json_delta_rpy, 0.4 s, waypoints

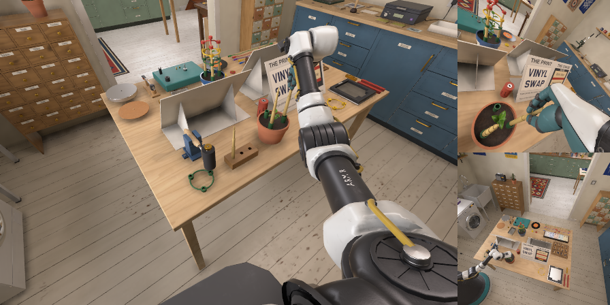R 597 -586 267, 3 3 -100, 84 -55 1, 2, tips 15 38 125, 23 53 125, 6 57 125, -10 42 59, -21 40 53. Base. Head -27 47. Camera 75 -42 671, 59 -31 -74, -45 -89 1

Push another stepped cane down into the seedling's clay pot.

{"arm": {"position": {"x": -0.2, "y": -0.2, "z": 0.1}, "grip": 0.00, "thumb": {"thumb_x": -0.1, "thumb_y": 5.6, "thumb_z": -1.4}, "index": {"index_x": -0.4, "index_y": -0.5, "index_z": 0.5}, "middle": {"middle_x": 0.1, "middle_y": -4.8, "middle_z": -2.0}, "ring": {"ring_x": -0.1, "ring_y": 0.0, "ring_z": -0.2}, "little": {"little_x": 0.5, "little_y": 0.0, "little_z": -0.2}}, "base": {"forward": 0.2, "left": 0.0, "turn_left": 0.0}}
